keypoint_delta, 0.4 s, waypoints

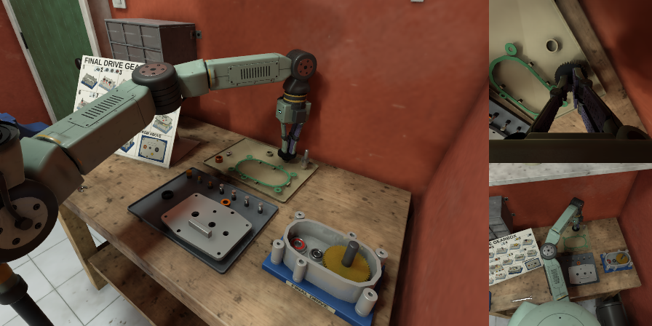R 149 373 684, 0 100 0, 95 0 32, 7. Base. Camera 432, 2 54 84, 100 -4 0

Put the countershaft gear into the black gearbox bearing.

R500484499507499502494499498 B500500500
